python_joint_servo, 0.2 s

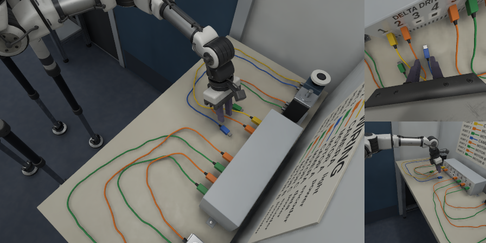R joints -56 95 92 84 -95 -68 -2, 874 110 75, 32 -15 -94, -43 -90 0, 26. Torso joints 630. Camera 871 -346 751, -14 48 -86, 93 37 5
arm.servo_j([-0.982, 1.665, 1.614, 1.467, -1.651, -1.183, -0.042])
arm.gripper.move(0.026)
torso.move(0.630)

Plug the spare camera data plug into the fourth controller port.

arm.servo_j([-0.991, 1.661, 1.612, 1.490, -1.652, -1.186, -0.048])
